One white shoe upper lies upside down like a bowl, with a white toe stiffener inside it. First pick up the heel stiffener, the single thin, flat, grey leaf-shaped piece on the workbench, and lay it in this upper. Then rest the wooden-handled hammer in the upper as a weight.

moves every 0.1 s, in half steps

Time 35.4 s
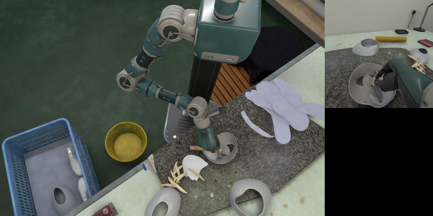C564 R568788342553585495491500400000t515539624i516553626m507543574r490541566l479539560e470754408

Rt500504500i500497499
R500500500t500502499i500498499
R496502500500498500500t500495500i499506500
R493502500499496503500t500487500i498516501
R491502501499496503500t500484500i498518500
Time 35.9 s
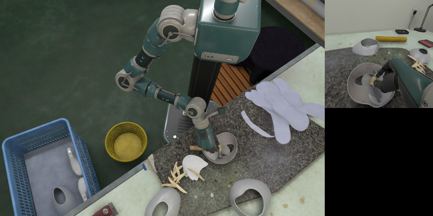C564 R566788342553585496493500400006t515532625i515563626m507544574r490541566l479539560e469754408

R491502501i499511500
R491502501500496500500i500504499
R493502500500496500500
R491502501501496502500
R491504501499496503500
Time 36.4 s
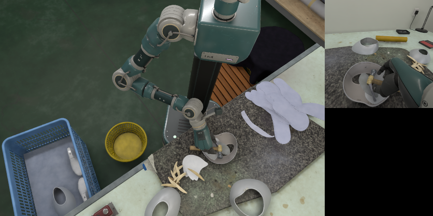C564 R564789342552585498496500400018t515523624i515570625m507544574r490541566l479539560e466751408

R491504501499496503500
R493504500500496500500
R496506500500496500500
R496508500
R498510501
